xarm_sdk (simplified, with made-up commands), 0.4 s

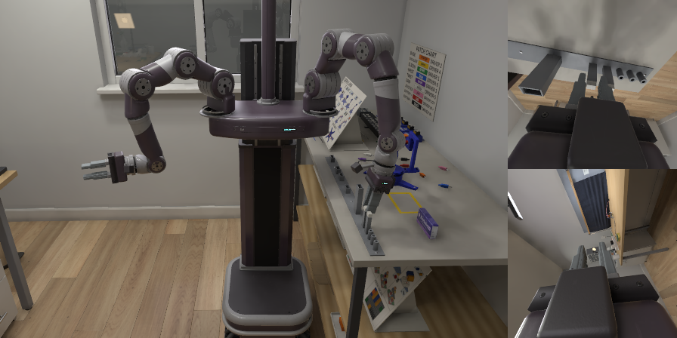R 302 -602 170, 35 -94 0, 8 3 -100, 26. L 374 313 80, 1 -18 -98, 100 3 0, 26. Base. Camera 1479 -42 725, -91 -1 -42, -1 100 -1
right.set_servo_cartesian([302.0, -602.3, 170.0, -90.0, 4.9, -159.3])
right.set_gripper_position(231)
left.set_servo_cartesian([374.2, 313.4, 80.3, 180.0, 10.1, 91.8])
left.set_gripper_position(235)
base.move(0.0, 0.0, 0.0)

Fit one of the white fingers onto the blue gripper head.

right.set_servo_cartesian([302.3, -602.1, 170.0, -90.0, 4.9, -159.3])
left.set_servo_cartesian([374.2, 313.1, 79.6, 180.0, 10.1, 91.8])
left.set_gripper_position(0)
base.move(0.2, 0.0, 0.0)
